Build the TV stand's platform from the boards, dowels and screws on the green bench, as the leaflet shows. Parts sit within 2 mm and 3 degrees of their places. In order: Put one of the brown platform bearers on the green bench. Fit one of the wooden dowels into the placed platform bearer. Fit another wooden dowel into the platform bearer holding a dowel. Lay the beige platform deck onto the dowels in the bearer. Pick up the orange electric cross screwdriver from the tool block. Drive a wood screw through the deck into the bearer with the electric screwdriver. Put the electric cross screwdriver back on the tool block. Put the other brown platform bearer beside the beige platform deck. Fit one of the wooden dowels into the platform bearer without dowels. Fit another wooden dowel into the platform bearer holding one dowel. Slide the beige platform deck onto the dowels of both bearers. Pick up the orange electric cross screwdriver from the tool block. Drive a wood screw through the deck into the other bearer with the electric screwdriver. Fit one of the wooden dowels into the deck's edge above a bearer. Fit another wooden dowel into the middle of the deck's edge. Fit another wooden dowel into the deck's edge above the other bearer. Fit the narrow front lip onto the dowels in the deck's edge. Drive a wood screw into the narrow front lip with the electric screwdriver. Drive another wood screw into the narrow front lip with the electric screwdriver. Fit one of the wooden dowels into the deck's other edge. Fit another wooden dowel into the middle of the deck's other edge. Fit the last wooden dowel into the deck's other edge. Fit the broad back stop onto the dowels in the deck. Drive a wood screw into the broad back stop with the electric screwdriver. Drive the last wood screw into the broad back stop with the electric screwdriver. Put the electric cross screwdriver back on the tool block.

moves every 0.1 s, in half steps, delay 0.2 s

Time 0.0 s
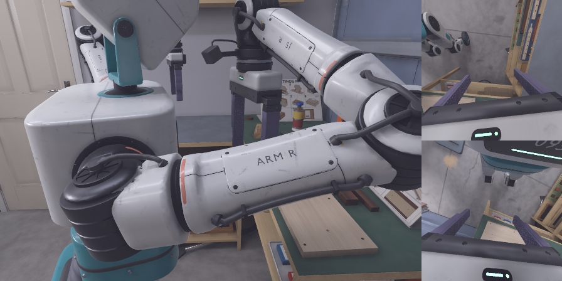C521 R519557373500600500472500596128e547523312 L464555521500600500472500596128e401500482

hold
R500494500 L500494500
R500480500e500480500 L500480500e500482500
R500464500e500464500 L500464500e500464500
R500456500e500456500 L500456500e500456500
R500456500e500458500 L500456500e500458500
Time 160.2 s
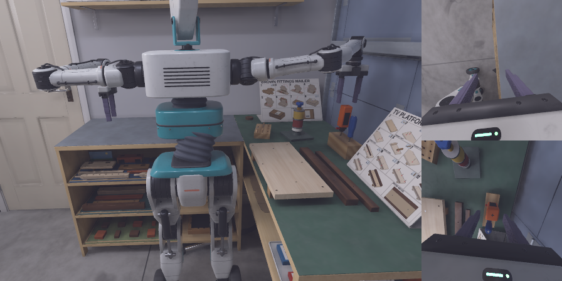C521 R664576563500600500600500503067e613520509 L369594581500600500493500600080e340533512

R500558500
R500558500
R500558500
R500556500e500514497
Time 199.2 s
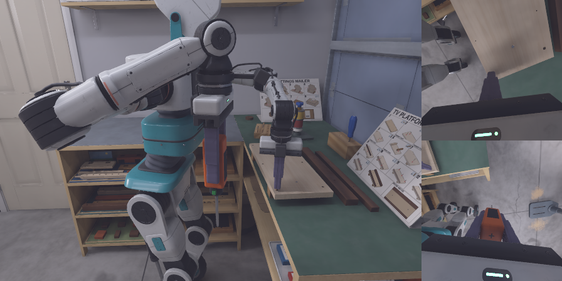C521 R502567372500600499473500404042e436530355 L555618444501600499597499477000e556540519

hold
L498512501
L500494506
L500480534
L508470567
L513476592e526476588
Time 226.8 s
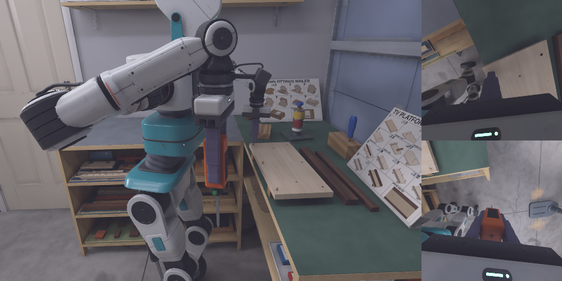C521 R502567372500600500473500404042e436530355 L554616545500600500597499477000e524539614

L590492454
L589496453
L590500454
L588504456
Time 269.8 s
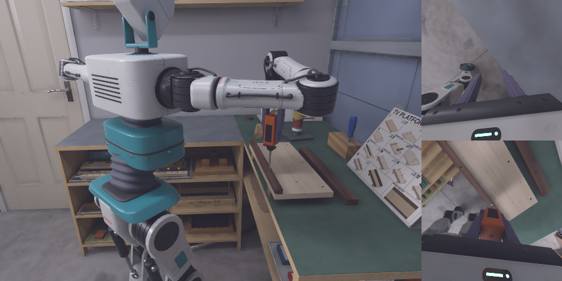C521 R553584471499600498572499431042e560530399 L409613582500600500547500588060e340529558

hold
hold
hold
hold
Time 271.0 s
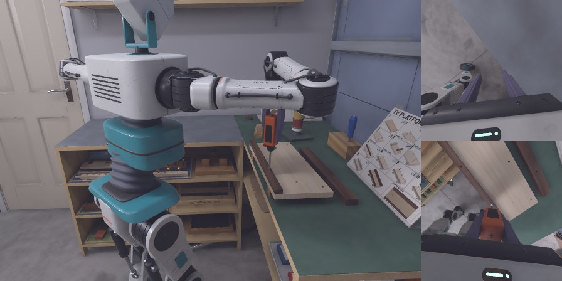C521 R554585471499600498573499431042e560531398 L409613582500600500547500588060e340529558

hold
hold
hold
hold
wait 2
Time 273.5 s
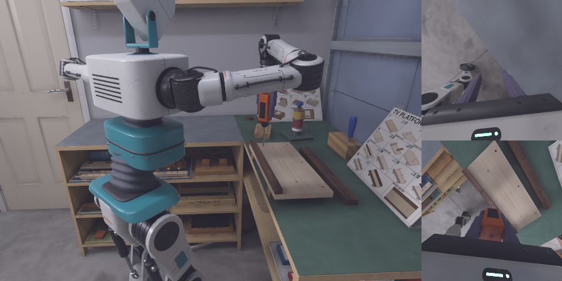C521 R553572504499600498571500430042e563522430 L410613582500600500547500588060e341529558

R499508603
R500510598
R499510588
R501508568
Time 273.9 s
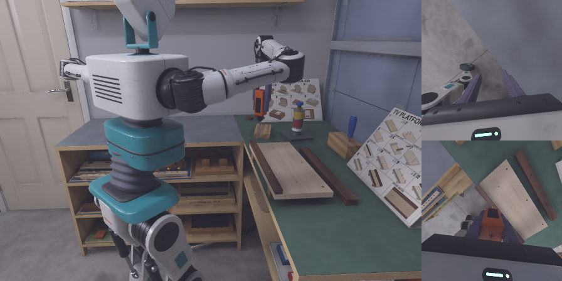C521 R553572527498600498571500430042e558520452 L410613583500600500547500588060e340529558

R501504544
R503502521
hold
hold
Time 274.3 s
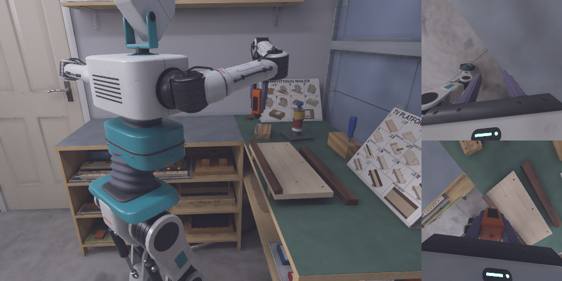C521 R553574540499600499571500430042e551520466 L410613583500600500547500588060e340529558

hold
B503500501
B510500505
B522500510
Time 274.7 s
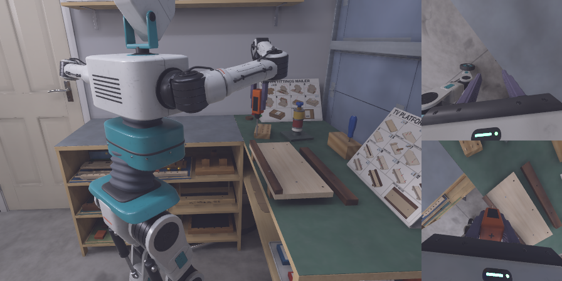C521 R553574540499600499571500430042e550520467 L410613583500600500547500588060e340529558

B534500516
B545501520
R500500503 B553501524
L498502501 B559502527
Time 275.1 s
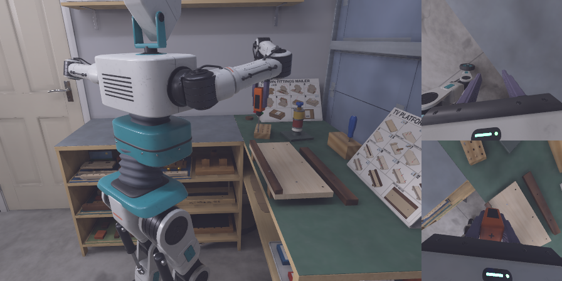C521 R557574552499600499574500432042e556520476 L412613589500600500543500590060e343529561

B562502530
B565502530
R498498501 B565502530
B562502529
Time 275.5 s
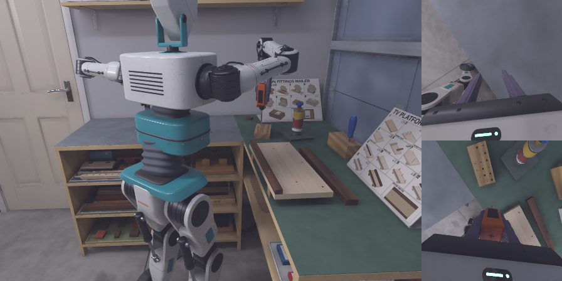C521 R566574582499600499579500439042e570520505 L418613607500600500536500593060e352529572

B558501527
B551501524
B543501520
B533501516
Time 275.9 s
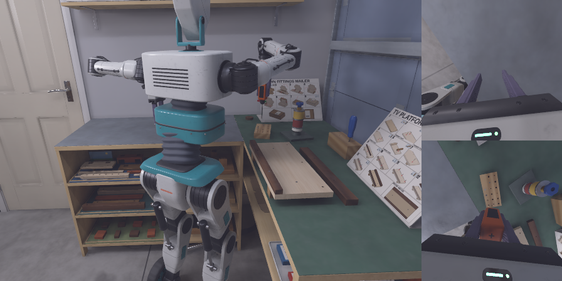C521 R572574613499600499584500446042e583520537 L423613625500600500527500596060e360529585

R499496496 L500498497 B522500511
B511500505
L500498497
hold
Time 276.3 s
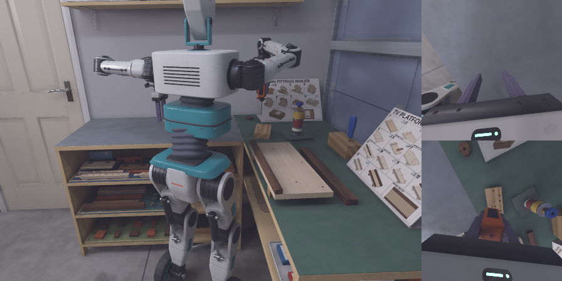C521 R574575629499600498586500450042e589520556 L425613634500600500523500597060e364529593

hold
hold
hold
hold
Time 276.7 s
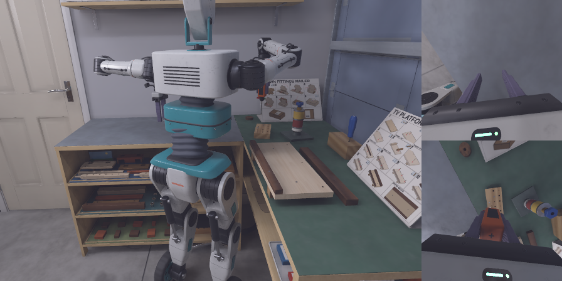C521 R574574628499600499586500450042e590520557 L425613634500600500523500597060e364529593

hold
R504512505
R509526511
R518540518
R524546524
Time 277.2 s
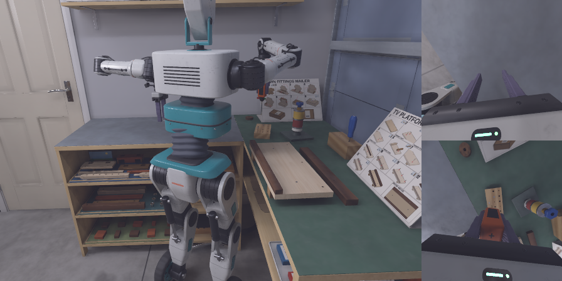C521 R574575629499600499586500450042e590521557 L425613634500600500523500597060e364529593

R520542520
R512528514
R505512506
hold
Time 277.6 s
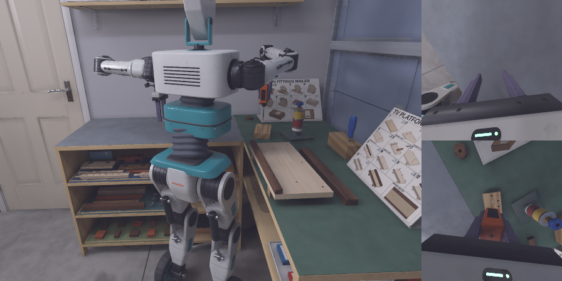C521 R579585633499600498586500450042e587525560 L425613634500600500523500597060e364529593

hold
hold
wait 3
R501510502
R504520505
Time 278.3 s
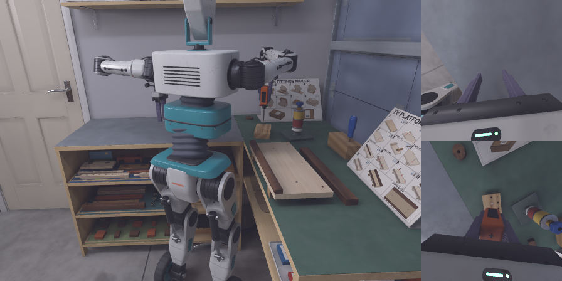C521 R579587634499600499586500450042e587526560 L425613634500600500523500597060e364529593

R503522503
R501516502
R500510500
R500506500
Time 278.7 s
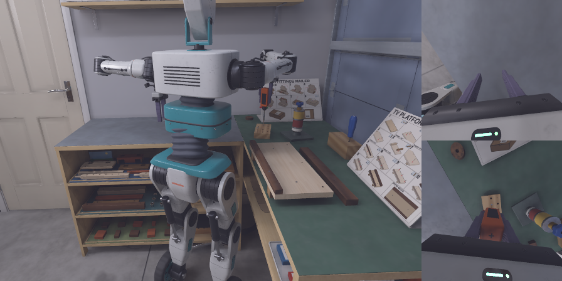C521 R580590634499600499586500450042e587528561 L425613634500600500523500597060e364529593

R499506498
R499508498
hold
hold
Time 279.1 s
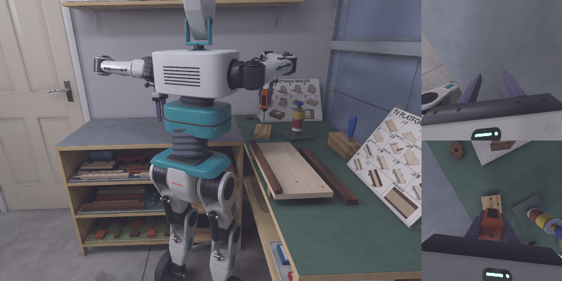C521 R580592635499600499586500450042e587529560 L425613634500600500523500597060e364529593

R500510500
hold
hold
hold
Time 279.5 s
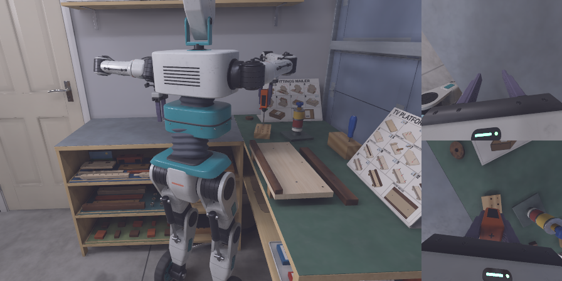C521 R580592635499600499586500450042e587529560 L425613634500600500523500597060e364529593

R502510499
R502508499
R502498499
R502486499
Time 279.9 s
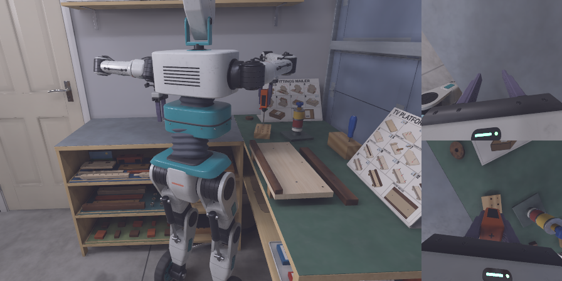C521 R580592635499600499586500450042e587529561 L425613634500600500523500597060e364529593

R500472500
R498464501
R497462500
R499462498
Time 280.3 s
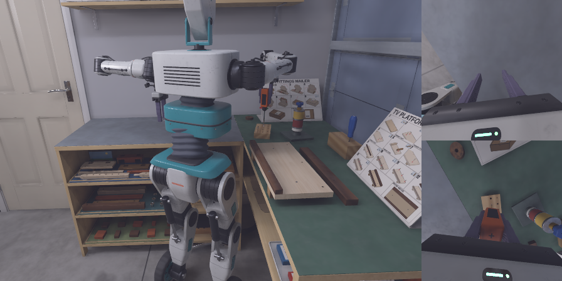C521 R580590634499600499586500450042e587527561 L425613634500600500523500597060e364529593

R494452500
R486440499
R457438500
R426446497
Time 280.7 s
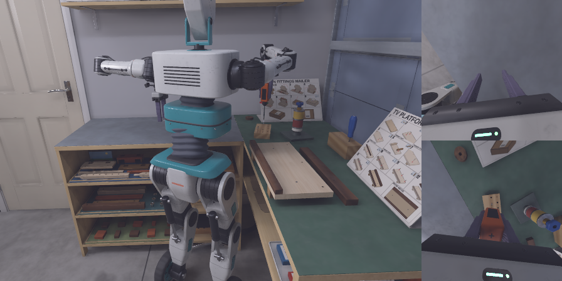C521 R579581634499600499586500450042e586523561 L425613634500600500523500597060e364529593

R408470497
R407492496
R425504496
R451506498
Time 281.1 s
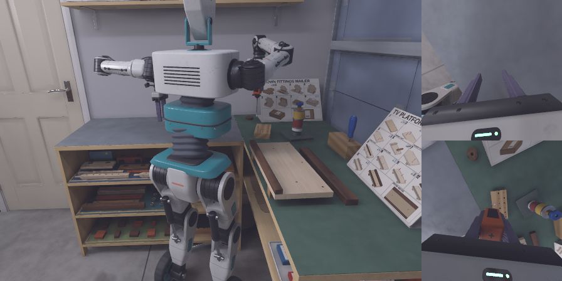C521 R566571634500600499586500450042e582518563 L425613634500600500523500597060e364529593

R475504498
R492500499
hold
hold
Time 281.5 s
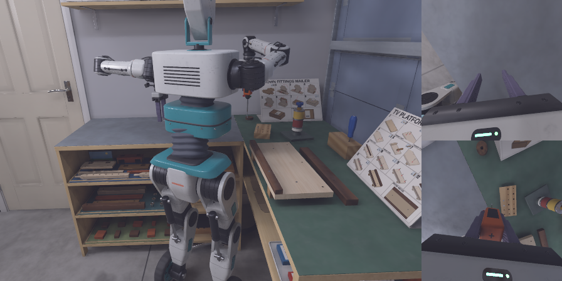C521 R554572633500600499586500450042e579518565 L425613634500600500523500597060e364529593

hold
B497500495
B491500485
B485500473
L502498499 B479501462
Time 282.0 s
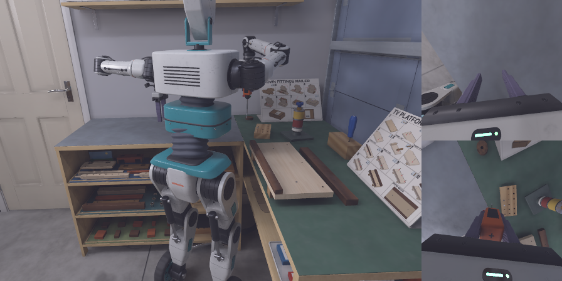C521 R554572633499600499586500449042e579518564 L425613634500600500524500597060e364529594

B474501452
R500498497 B469502444
B466502436
R500496497 B462502430
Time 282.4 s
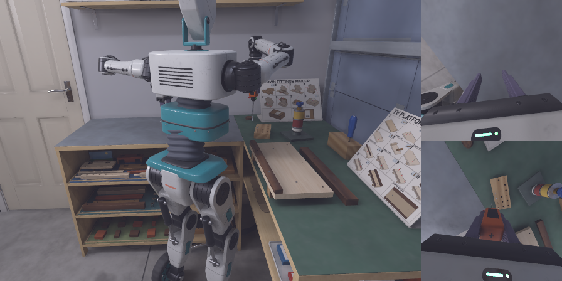C521 R561572617499600499580500440042e579518546 L434613633500600500534500594060e369529599

R502496499 L502500499 B460503426
B458503424
B458503422
B459503423
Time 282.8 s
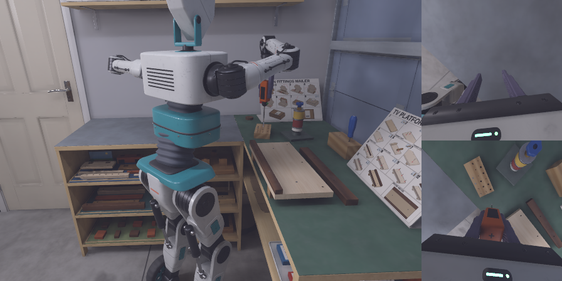C521 R571572584499600499566500425042e573518511 L450613626500600500553500585060e379530607

B460503426
B463502431
L498500501 B466502437
B470502445
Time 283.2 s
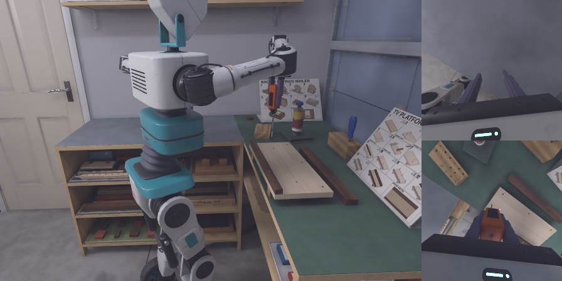C521 R573572546499600500547500412042e558518475 L465613615500600500571500570060e391530613

B475501454
B481501464
R500500503 B486500474
L498502501 B492500486
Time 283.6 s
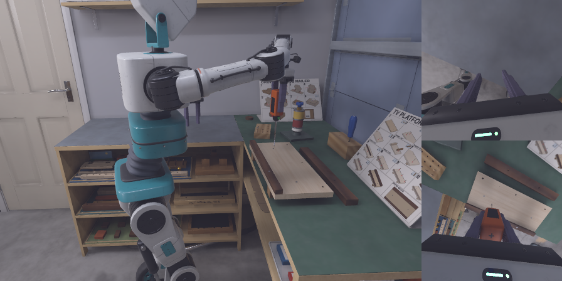C521 R569572519499600500531500405042e542518451 L474613606500600500582500557060e401530616

R498498504
R500498503 L498500501
hold
hold
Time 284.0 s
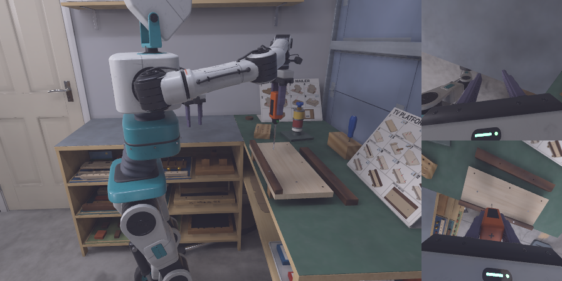C521 R567572512499600500526500403042e536518445 L476613603500600500585500553060e404529616

hold
hold
hold
R484494509
